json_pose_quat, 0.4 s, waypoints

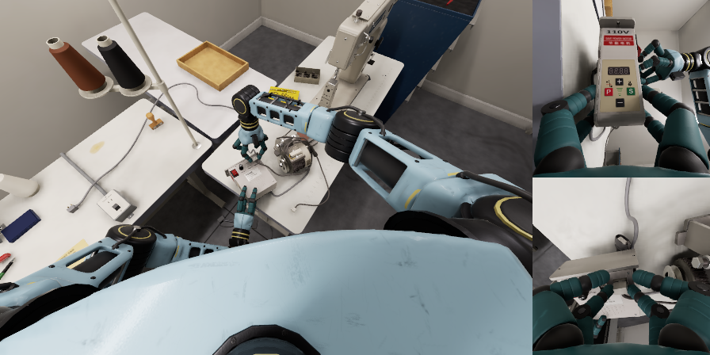R 501 -44 110, -20 2 -98, 18 -98 -5, 24, tips 19 -20 109, 19 20 109, -19 16 133, -19 -18 134. L 364 -4 67, 93 -38 4, -5 -1 100, 49, tips 19 29 131, 19 -36 131, -19 -35 131, -19 29 131. Base. Head -12 65. Camera 115 -13 715, 42 -9 -90, -21 -98 0
{"right": {"position": [0.501, -0.044, 0.110], "rotation": [0.018, -0.991, -0.092, 0.097], "gripper": 0.024, "thumb": [0.019, -0.020, 0.109], "index": [0.019, 0.020, 0.109], "middle": [-0.019, 0.016, 0.133], "ring": [-0.019, -0.018, 0.134]}, "left": {"position": [0.364, -0.004, 0.067], "rotation": [0.593, 0.579, 0.377, 0.413], "gripper": 0.049, "thumb": [0.019, 0.029, 0.131], "index": [0.019, -0.036, 0.131], "middle": [-0.019, -0.035, 0.131], "ring": [-0.019, 0.029, 0.131]}, "base": [0.000, 0.000, 0.000], "head": [-0.208, 1.127]}

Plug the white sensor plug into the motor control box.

{"right": {"position": [0.500, -0.043, 0.117], "rotation": [0.020, -0.991, -0.090, 0.099], "middle": [-0.019, 0.008, 0.131], "ring": [-0.019, -0.011, 0.132]}, "left": {"position": [0.365, -0.004, 0.070], "rotation": [0.598, 0.573, 0.370, 0.421], "gripper": 0.034, "thumb": [0.019, 0.010, 0.125], "index": [0.019, 0.001, 0.120], "middle": [-0.020, 0.002, 0.120], "ring": [-0.019, -0.003, 0.116]}}
